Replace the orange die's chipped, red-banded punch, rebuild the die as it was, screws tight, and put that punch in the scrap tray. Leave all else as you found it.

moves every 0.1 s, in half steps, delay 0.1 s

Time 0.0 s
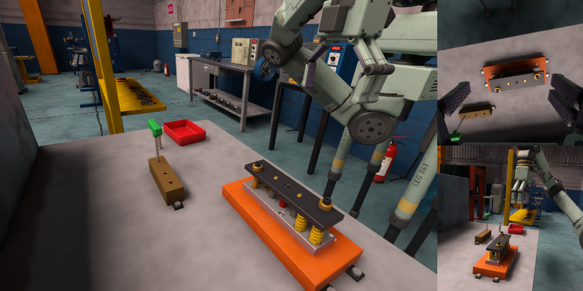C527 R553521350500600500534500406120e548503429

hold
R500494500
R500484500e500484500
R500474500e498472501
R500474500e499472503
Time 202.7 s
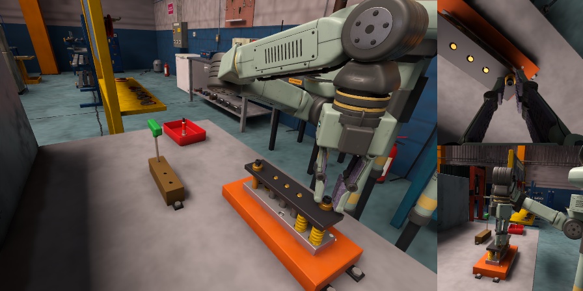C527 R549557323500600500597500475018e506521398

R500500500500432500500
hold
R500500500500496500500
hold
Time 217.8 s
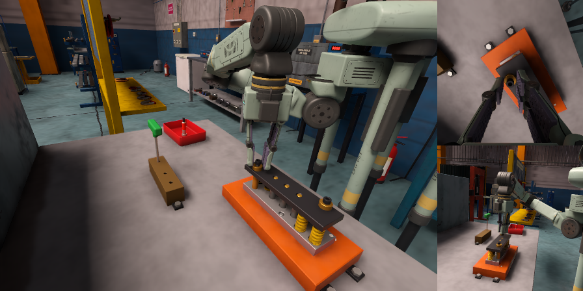C527 R524557352500600500600500491020e501524435

R500500500500596500500
R500500500499610498500
R500498500499612498500
R500498500500612500500e513472508
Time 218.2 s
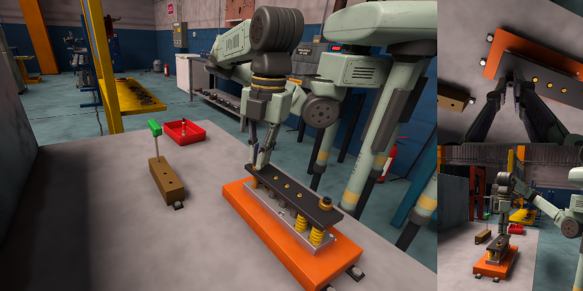C527 R524557352500600500571500430011e504516438

R500498500500612500500e503492501
R499498498500612500500e503494501
R499498498500610500500e502496499
R499498498500612500500e503496501
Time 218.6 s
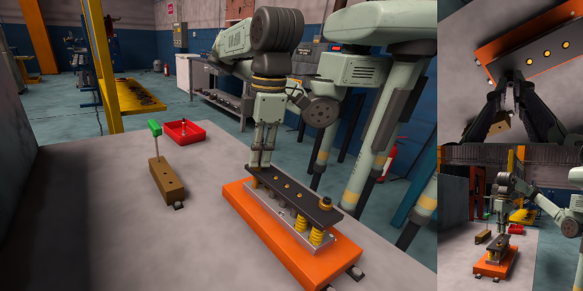C527 R524557352500600500497500400010e506512439

R499498498500614500500e500498500
R499498498500614500500e497506497
R499498498499612498500e499502498
R499498498499612498500e500498500
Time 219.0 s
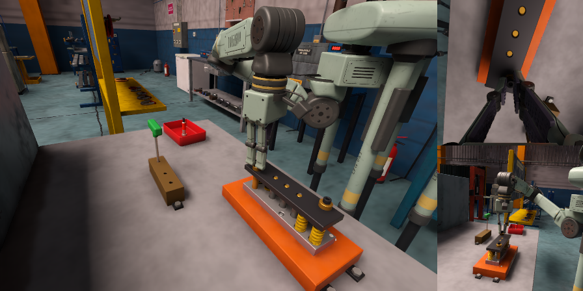C527 R524557352500600500424500435010e506512439

R499498498500612500500e500498500
R499498498500610500500e499500498
R499498498500610500500e499502498
R499498498500614500500e497504499
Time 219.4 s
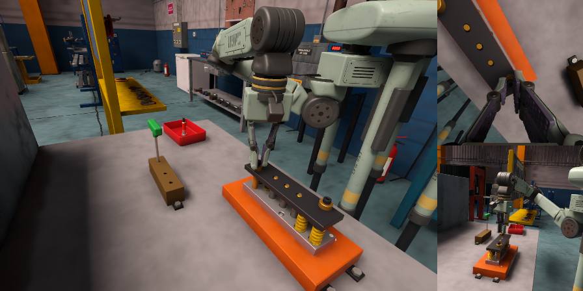C527 R524557352500600500401500512010e506512439

R497498499499612498500e503496501
R498498501499614498500e502498499
R498498501500614500500e497506499
R500498500500612500500e499500498
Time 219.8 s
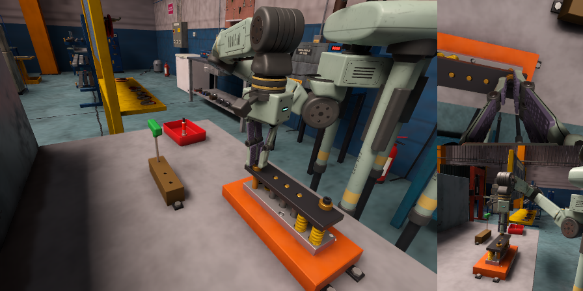C527 R524557352500600500441500581010e506512439

R500498500500612500500e499500498
R500498500500612500500e503496501
R500498500499614498500e503496501
R500498500499610498500e500498500
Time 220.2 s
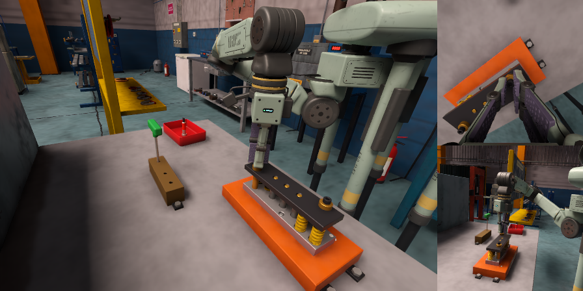C527 R524557352500600500521500598010e506512439

R500498500499606498500e503494501
R500498500500584500500
R500498500500558500500
R500498500500528500500
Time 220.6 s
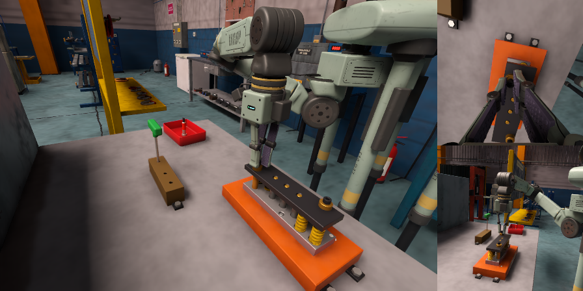C527 R524557352500600500578500562010e507510440

R500498500500510500500
hold
hold
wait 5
R500496500500484500510e492514496
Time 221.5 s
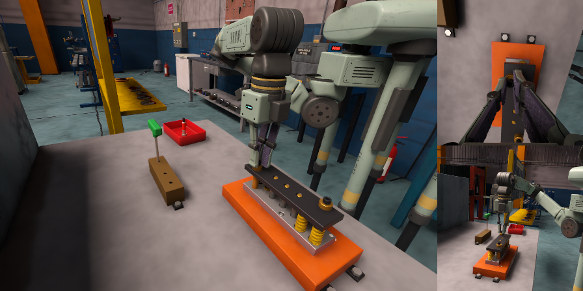C527 R524557352500600500583500556010e508508440

R500496500500464500508
R502498499500430500500
R502500499500402500500
R500502500500392500500e475554481
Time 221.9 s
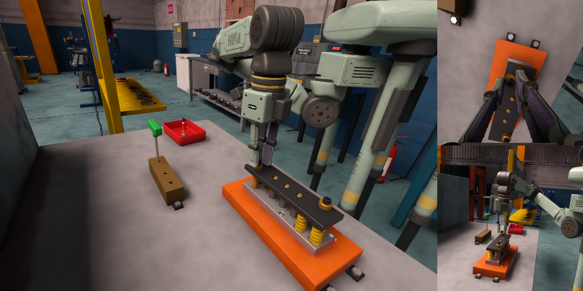C527 R524557352500600500564500577018e506512439

R500502500500388500500
R500502500501386502500e491524490
R500500500501388502500e502496499
R500498500500386500500e500498500
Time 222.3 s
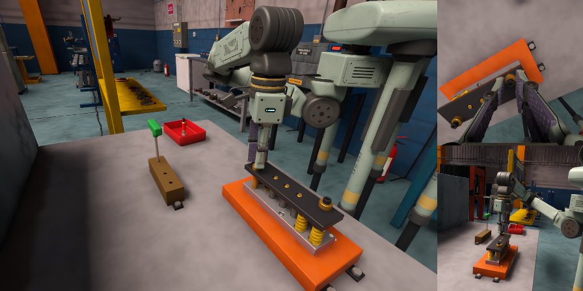C527 R524557352500600500489500599018e502521436

R500498500500388500500e501498502
R500500500498388501500e500502500
R503500501500388500500e501498502
R502500499500388500500e501496502
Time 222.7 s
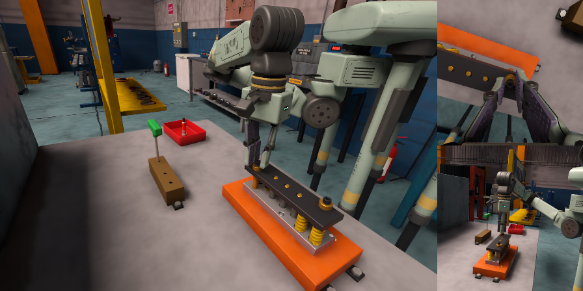C527 R524557352500600500418500558018e502521436

R500500500501386502500e499502498
R500500500498386501500e501500502
R500500500500388500500e499502503
R499500503500388500500e501498502
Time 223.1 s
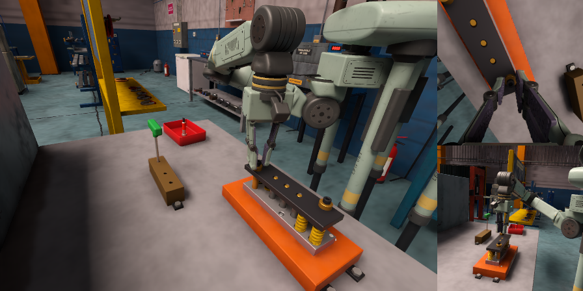C527 R524557352500600500402500479018e502521436

R500500500500386500500e501498502
R500500500500388500500e498504501
R500500500500386500500e500498500
R500500500498386501500e500500500
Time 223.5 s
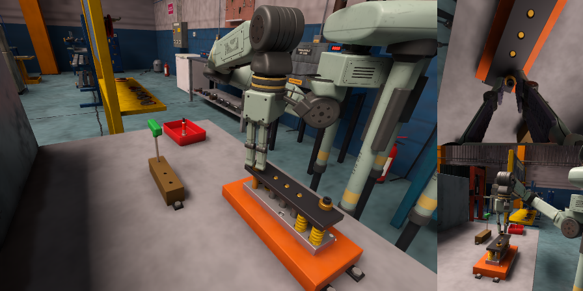C527 R524557352500600500449500414018e502521436

R500500500499388503500e500500500
R500500500501386502500e501498497
R498500501500386500500e499502498
R498500501500386500500e501498502
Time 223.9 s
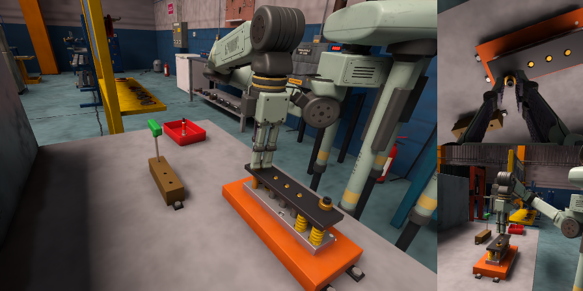C527 R524557352500600500530500404018e502521436

R500500500500388500500e500500500
R500500500500386500500e501500497
R499500498500390500500
R499500498498414501500e491524490
